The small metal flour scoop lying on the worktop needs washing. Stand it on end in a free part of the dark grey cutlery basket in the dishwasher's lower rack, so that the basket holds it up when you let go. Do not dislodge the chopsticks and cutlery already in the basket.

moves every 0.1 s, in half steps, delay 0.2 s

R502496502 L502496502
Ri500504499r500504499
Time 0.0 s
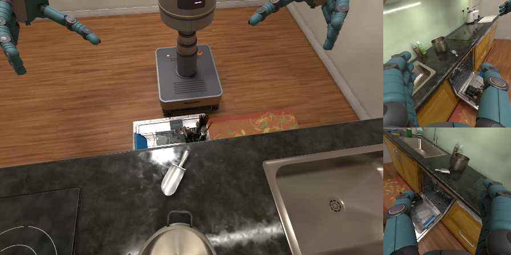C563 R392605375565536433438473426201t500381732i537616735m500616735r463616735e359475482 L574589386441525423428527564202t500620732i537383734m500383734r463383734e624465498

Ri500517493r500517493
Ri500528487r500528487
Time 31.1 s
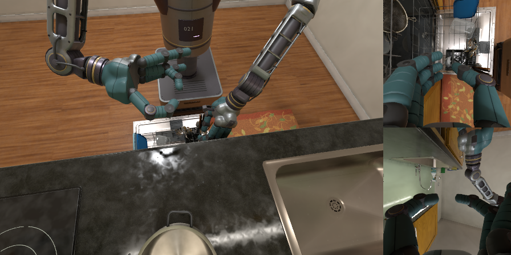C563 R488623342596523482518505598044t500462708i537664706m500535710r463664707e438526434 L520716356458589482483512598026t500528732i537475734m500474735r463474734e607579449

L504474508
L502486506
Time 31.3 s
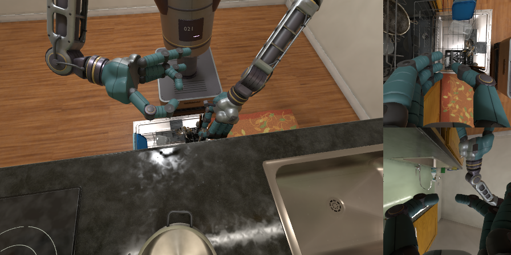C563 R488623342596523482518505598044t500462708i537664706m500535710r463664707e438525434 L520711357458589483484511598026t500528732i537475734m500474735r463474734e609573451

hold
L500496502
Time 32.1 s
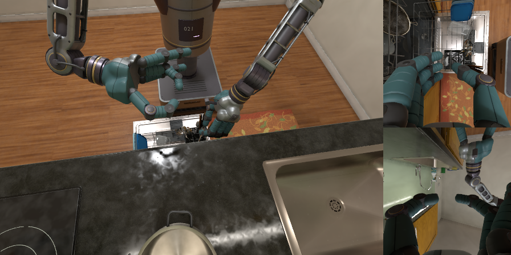C563 R488623342596523481518505598044t500462708i537664706m500535710r463664707e438525434 L521709358458589484484510598026t500528732i537475734m500474735r463474734e610572452

hold
hold
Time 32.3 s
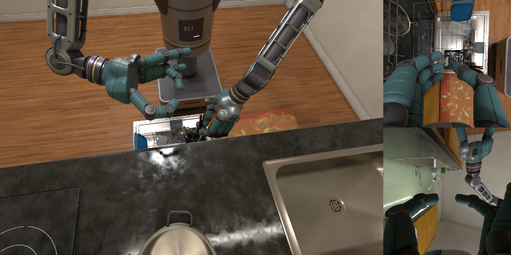C563 R488623342596523481518505598044t500462708i537664706m500535710r463664707e438525434 L521709358458589484484510598026t500528732i537475734m500474735r463474734e610572452

hold
hold
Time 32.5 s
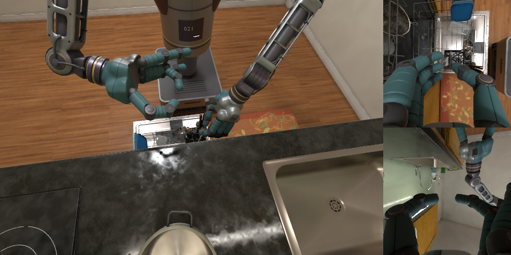C563 R488623342596523481518505598044t500462708i537664706m500535710r463664707e438525434 L521709358458589484484510598026t500528732i537475734m500474735r463474734e610572452

done
